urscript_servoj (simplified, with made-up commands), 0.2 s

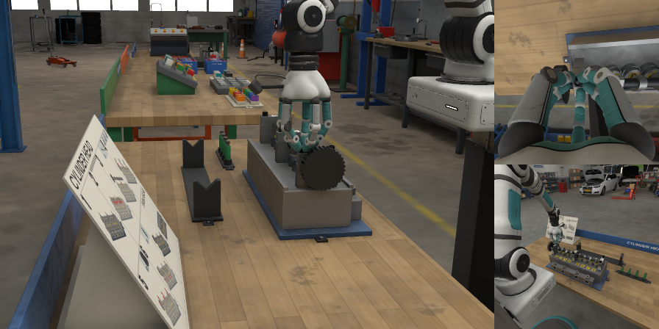R joints -20 23 113 6 44 164, 513 182 194, -2 7 -100, -86 -51 -2, 19, tips 0 -18 146, 16 -6 146, 13 12 146, -3 18 145, -16 -10 146. Torso joints 733. Base. Camera 826 1315 466, -16 -95 -26, -99 17 1
servoj([-0.3411, 0.4072, 1.9638, 0.1101, 0.7700, 2.8683])
rq_move(224)
set_thumb([0.000, -0.018, 0.146])
set_index([0.016, -0.006, 0.146])
set_middle([0.013, 0.012, 0.146])
set_ring([-0.003, 0.018, 0.145])
set_little([-0.016, -0.010, 0.146])
set_torso([0.733])
set_base([0.000, 0.000, 0.0000])

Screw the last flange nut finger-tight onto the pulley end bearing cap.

servoj([-0.3399, 0.4062, 1.9637, 0.1107, 0.7712, 2.8640])
rq_move(220)
set_index([0.019, -0.006, 0.147])
set_middle([0.012, 0.015, 0.147])
set_ring([-0.010, 0.016, 0.146])
set_little([-0.018, -0.006, 0.147])
